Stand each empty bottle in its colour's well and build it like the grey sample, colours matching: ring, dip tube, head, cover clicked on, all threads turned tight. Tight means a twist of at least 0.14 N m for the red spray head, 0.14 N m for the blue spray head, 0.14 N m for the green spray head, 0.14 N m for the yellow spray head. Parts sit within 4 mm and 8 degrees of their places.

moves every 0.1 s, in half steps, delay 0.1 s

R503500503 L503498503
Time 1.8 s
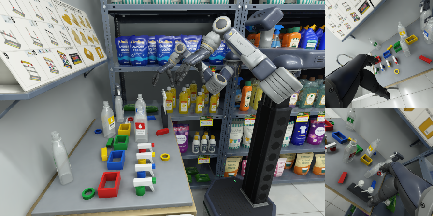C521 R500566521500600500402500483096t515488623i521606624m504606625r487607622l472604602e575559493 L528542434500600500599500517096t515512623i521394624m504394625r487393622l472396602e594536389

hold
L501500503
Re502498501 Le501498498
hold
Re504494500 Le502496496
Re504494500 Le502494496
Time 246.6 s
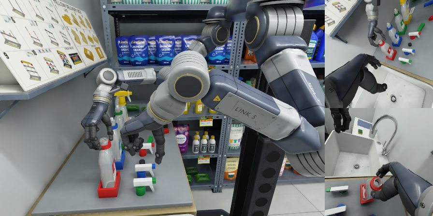C521 R446584382520597489456499410052t516513625i524580626m507580626r490542558l478541553e507543457 L487567340500600500584500445057t515489625i524417626m506417626r490460566l479461559e575552320

Rt499499500r500500504
Rr500500502l500500503e492496508
Rr500500502l500500502e485490520
Re481484524
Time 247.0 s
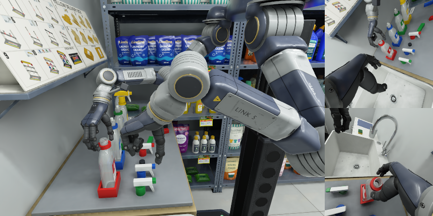C521 R446584382520597489456499410057t515510625i524582626m507583626r490541563l478540557e507543458 L487567340500600500584500445057t515489625i524417626m506417626r490460566l479461559e575552320

Rr500500502e481480524
Rr500500502l500500501e479480524
Re479478524
Rr500499501e480476522
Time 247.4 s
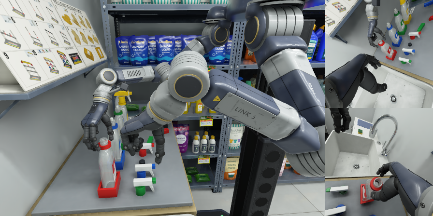C521 R446584382520597489456499410057t515510625i524582626m507583626r490541565l478540559e502540463 L487567340500600500584500445057t515489625i524417626m506417626r490460566l479461559e575552320

Re481474520
Re481472518
Re482470516
Re482470512
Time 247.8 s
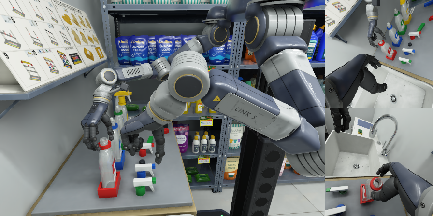C521 R446584382520597489456499410057t515510625i524582626m507583626r490540566l478540559e498534468 L487567340500600500584500445057t515489625i524417626m506417626r490460566l479461559e575552320

Re483470510
hold
hold
hold
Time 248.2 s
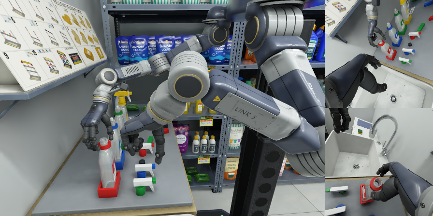C521 R445584382520597489456499410057t515510625i524582626m507583626r490540566l478540559e495529471 L487567340500600500584500445057t515489625i524417626m506417626r490460566l479461559e575552320

R505478504t500507500i500493500m500492500
R508458501502498501500t500501500i500499500m500498500e491478507
R530464485506490502500t500505499i500497500m500497499r500500499l501500499e489474495
R557486468512482503500t500502500i500496500m500495500r500501500l501499500
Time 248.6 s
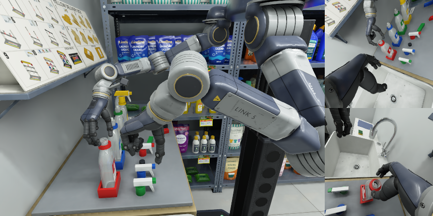C521 R447578381520598490457500410051t515514625i524579626m507579626r490540566l478540559e494527472 L487567340500600500584500445057t515489625i524417626m506417626r490460566l479461559e575552320

R576518461515474504500t500504500m500494500
R582544461517470505500t500504500i500494500m500495500r500500501l500500501
R578564470518470508500t500505500m500497500
R569576486518470510500t500504500
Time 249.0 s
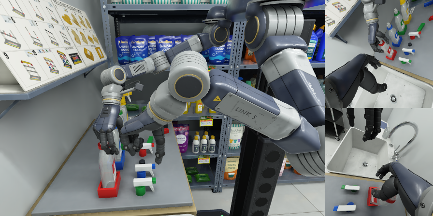C521 R462584373517598506476510404040t515518625i524573626m507574626r490540566l479539560e494526466 L487567340500600500584500445057t515489625i524417626m506417626r490460566l479461559e575552320

R558586501518470510500t500504499i500497499m500497499r500500499l500500499e516520468
R546590509516472509500t500502500i500499500m500499500r499500500l500499500e518520469
R536584513513474510500l501500500e518522473
R527574514511478509500i500501500l500500501e518520477
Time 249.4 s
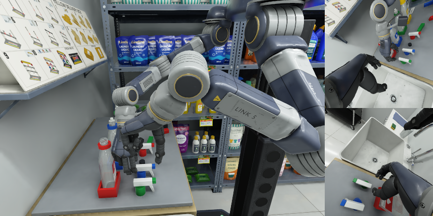C521 R473603374506597521496522402034t515522624i524571625m507571625r490540566l479539560e498530459 L487567340500600500584500445057t515489625i524417626m506417626r490460566l479461559e575551320

R519556512508482508500
R510540511506488507500
R505520509503494503500r501500500
Rl501500499
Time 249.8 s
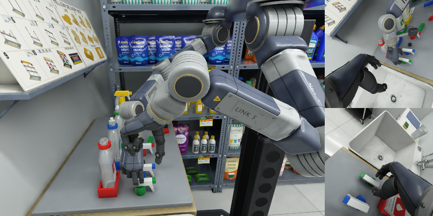C521 R476615376498596528506528404034t515522625i524572625m507572626r490540566l478539560e501534455 L487567340500600500584500445057t515489625i524417626m506417626r490460566l479461559e575552320

hold
hold
hold
R502516501t500505500i500497501m500495500
R502534501t500506500i500496501m500494500
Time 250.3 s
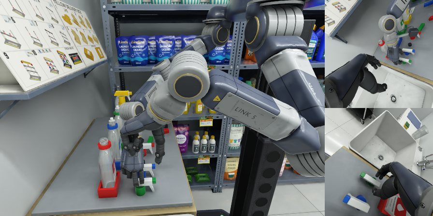C521 R476615376498596527507527404034t515522625i524572625m507572626r491540566l479539559e501534455 L487567340500600500584500445057t515489625i524417626m506417626r490460566l479461559e575552320

R504534502i500495500m500494500
R503522503t500505500i500493500m500494500
R503514503499500502500t500505500i500493500m500494500
Ri500494500m500494500
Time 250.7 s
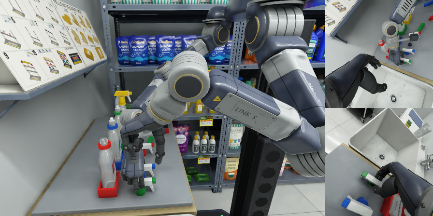C521 R476622376498596528507528404020t515529625i524565626m507563626r491540566l479539559e504537451 L487567340500600500584500445057t515489625i524417626m506417626r490460566l479461559e575552320

R501502503t500500499i500493500m500494500
Rt500503499i500497499m500498499
Rt500509498i499496499m500497498r499500498l500500499
Rt501515496i499496498m499496497r500500497l500500497
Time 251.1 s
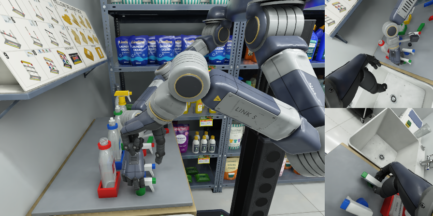C521 R476623375498596527507527404017t515528625i524560626m507560626r491540566l479539559e504537451 L487567340500600500584500445057t515489625i524417626m506417626r490460566l479461559e575552320

R502496505t501515496i499495498r500500497
R502478505r500500497l501500497
R502456505t501512497i499493498m500494498r500500497
R500434515r500500497l501501498e473476536
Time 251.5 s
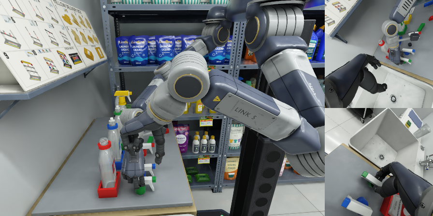C521 R476620376498596527507527404015t515531624i524561626m506561625r490540562l479539556e504537452 L487567340500600500584500445057t515489625i524417626m506417626r490460566l479461559e575552320

R499424532498502499500r500500497l500500498e468474558
R497422553496502500500e471480577
R493426571496502500500r500501497l500500498e479486589
R488430578494502498500e487486590
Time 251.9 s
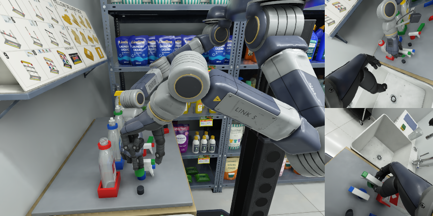C521 R475604384497597525505525403014t515531624i524561626m507561626r491540559l479539554e497532466 L487567340500600500584500445057t515489625i524417626m506417626r490460566l479461559e575552320

R485434581494500498500
R482436582496500498500r499501499l500501499
R480438581496502498500
R478440582496502498500e510482574
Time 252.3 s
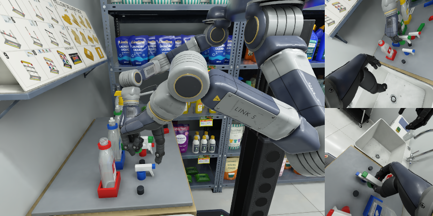C521 R471590402498598521505521402014t515531624i524561626m507561626r490541557l479540552e496530486 L487567340500600500584500445057t515489625i524417626m506417626r490460566l479461559e575552320

R474442585496502498500t502511497m499494497r500501499l500501499e511480570
R472446586494500499500e514482565
R468448584494500499500
R464448585496502498500
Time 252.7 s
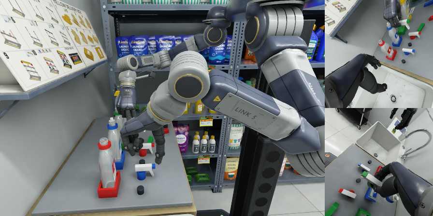C521 R465578420499599517504517402014t515531624i524561626m506560625r490542556l478541551e499526502 L487567340500600500584500445057t515489625i524417626m506417626r490460566l479461559e575552320

R462452584496502498500
R458454582496502500500
R456456581496502500500e510476533
R454460582496502498500e506474527
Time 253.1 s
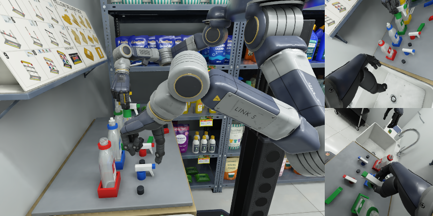C521 R456567437499599513502513401014t515531624i524561626m506560625r490542556l478541551e503523512 L487567340500600500584500445057t515489625i524417626m506417626r490460566l479461559e575552320

R450464581496502498500e504478517
R452472571496500500500e499482508
R457482560496500500500e495484502
R468494545e494490498
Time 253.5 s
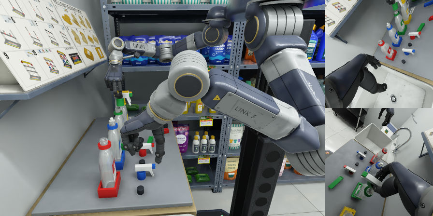C521 R445561454500600510502510400014t515531624i524561626m506560625r490542556l478541551e505518517 L487567340500600500584500445057t515489625i524417626m506417626r490460566l479461559e575551320

R477502529e492494492
R489504515500500500500e494498493
Re499500497
hold
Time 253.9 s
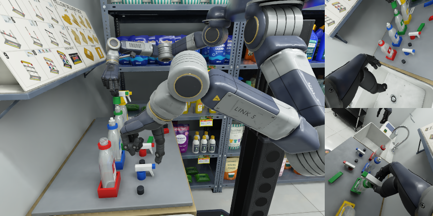C521 R440561459500600508501508400014t515531624i524561626m506560625r490542556l478541551e504517516 L487567340500600500584500445057t515489625i524417626m506417626r490460566l479461559e575552320

hold
hold
hold
R502514505492494499500
R501530509486490498500
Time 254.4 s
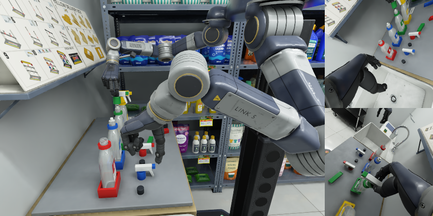C521 R440561459500600509501509400014t515531624i524561626m506560625r490542556l478541551e504517516 L487567340500600500584500445057t515489625i524417626m506417626r490460566l479461559e575552320

R502530505490492498500
R502520501
R503510497
R505504493t501511497i498492497r500501500
